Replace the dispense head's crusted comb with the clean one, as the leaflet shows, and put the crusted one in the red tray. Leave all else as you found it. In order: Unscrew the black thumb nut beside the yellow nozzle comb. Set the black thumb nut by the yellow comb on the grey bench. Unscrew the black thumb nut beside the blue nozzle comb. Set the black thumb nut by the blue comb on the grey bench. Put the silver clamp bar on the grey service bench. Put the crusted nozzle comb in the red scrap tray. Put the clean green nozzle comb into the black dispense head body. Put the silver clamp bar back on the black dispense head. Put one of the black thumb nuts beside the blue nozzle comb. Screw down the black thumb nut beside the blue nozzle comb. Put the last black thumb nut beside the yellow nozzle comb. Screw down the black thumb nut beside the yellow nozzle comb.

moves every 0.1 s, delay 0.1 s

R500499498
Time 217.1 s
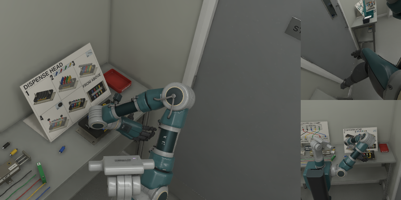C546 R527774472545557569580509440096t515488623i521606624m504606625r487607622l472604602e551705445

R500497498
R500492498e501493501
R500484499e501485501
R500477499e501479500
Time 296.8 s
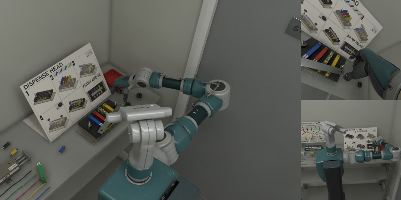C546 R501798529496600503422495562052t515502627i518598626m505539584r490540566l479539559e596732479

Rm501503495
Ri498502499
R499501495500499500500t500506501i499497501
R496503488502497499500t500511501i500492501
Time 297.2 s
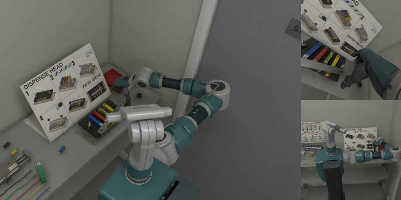C546 R501798529496600503422495562069t515489623i516603624m506543575r490540566l479539559e596732479

R491506478504494497500t500513501i500488501
R486510466506491495500t500511500i500488500
R483512459506489495500t500511500i500490500
R484512459506490495500t500511500i500490500
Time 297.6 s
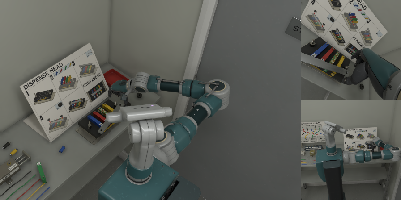C546 R497802520500600508416495554047t515504625i515589626m506543575r490540566l479539559e595733480

R487510466506491496500t500511500i500489500
R490507476504494497500t500510500i500490500
R494504485502496498500t500503499i500496499m500500499
R497501492t500497500
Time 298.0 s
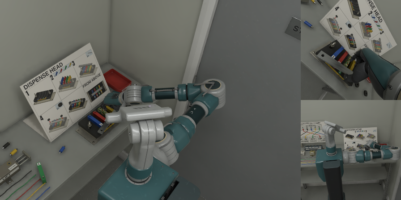C546 R492805508504599516410496544027t515517625i515576626m506543575r490540566l479539559e592735483

Rt500501500i500498500
R500500498t500507499i500493499
Rt500501500i499500500
Rt500502500i500499500
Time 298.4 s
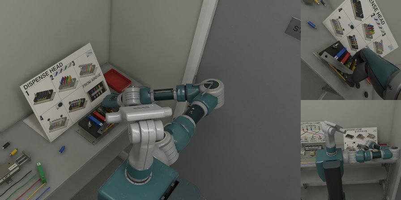C546 R492806507504599516410497543023t515520624i516572625m506543574r490540566l479539559e592735483

Rt500511499i501490499m500500499r500500498l500500499
Rt499500500i500501500m500500501r500501500l500500501
Rt499498500i499503500m500500501r500500501l500500501
Ri499505501r500500501
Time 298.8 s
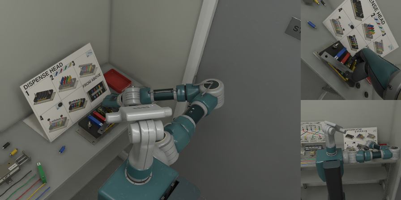C546 R492806507504599516410497543018t515523624i516570625m506543574r490540565l479539559e592735483

Rt500498500
hold
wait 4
R500508498
R500516498
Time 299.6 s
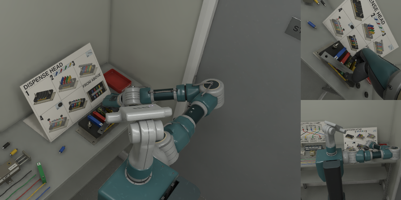C546 R492806507504599516410497543023t515520624i515574626m506543574r490540566l479539560e592735483

R500519499501499499500
R500516499
R500509498
R500503498
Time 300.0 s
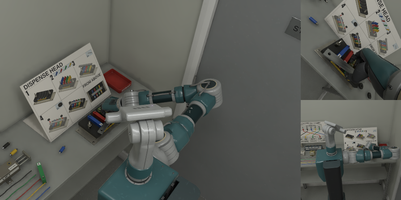C546 R492813507505599516409497542023t515520624i515574626m506543574r490540566l479539560e590736484

hold
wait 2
Rt500505500i500494500
hold
Ri500494500
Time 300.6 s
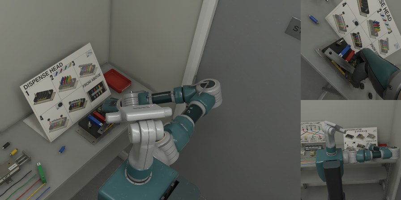C546 R492814507505599517409497542019t515522624i515571626m506543574r490540566l479539560e590736484

Rt500504500i500494500
Ri500494500
Rt500504500i500494500
Rt500504500i500494500
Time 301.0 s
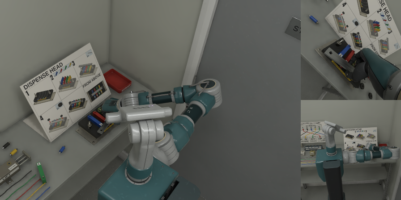C546 R492813507505599517409497542012t515526624i515564626m506543574r490540566l479539560e590736484

Ri501495498l500500499
Rt501511497i502488495m500500497r500500498l500500498
Rt502519494i503482493r500500497l501500497
Rt502521493i503482493m500500497r500500497
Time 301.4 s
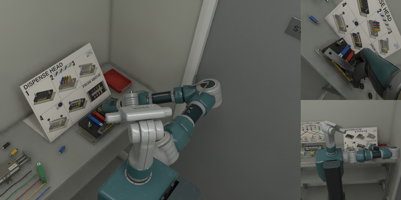C546 R492814507505599516409497542010t515527624i516561625m506544573r490540565l479539559e590736484

Ri503481493m500500497r500500497l501500497
Rm500500497r500500497
Rm500500497r500500497l500500498
Rm500500497r500500497l500500498
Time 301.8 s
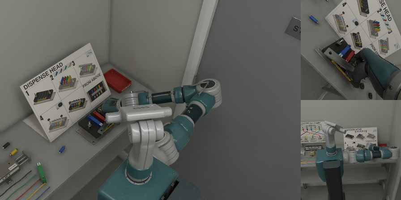C546 R492814507505599516409497542009t515528624i515561625m506544569r490540561l479539555e590736484

hold
Rm500500497r500501497l500501498
hold
R500497499m500500497l500501498
R499493499500502500500
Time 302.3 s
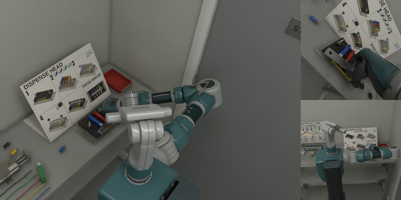C546 R492814507505599516409497542009t515528624i515561625m507544565r490541557l479540552e590736484

R498492500500503500500m500501498r500501499l500501499
R496494501500505500500
R495496502500506500500
R495497502500507500500r499502499
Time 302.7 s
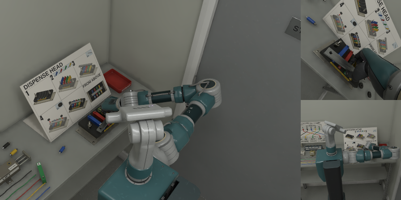C546 R491811507505599516412497547010t515528624i515561625m507545563r490542556l478541551e588737485

R496498502500507500500
R495498502500507500500
R495498502501506500500
R496498501501505500500
